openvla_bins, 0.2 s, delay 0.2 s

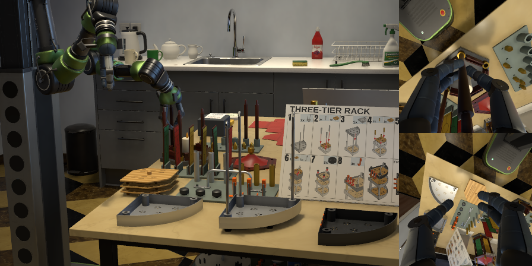R -269 -146 1896, 2 97 22, -22 -21 95, 45, tips 0 -31 145, 12 31 147, -12 31 147. L -101 -28 2449, 8 96 27, 84 -21 50, 2, tips 0 8 144, 12 -11 147, -12 -10 146. Base. Camera 639, -2 -97 -22

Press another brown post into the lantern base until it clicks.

128 128 128 128 128 128 91 128 128 128 128 128 128 128 128 128 128 128 128 128 128 128 42 128 131 129 128 125 129 128 125 129 128 128 128
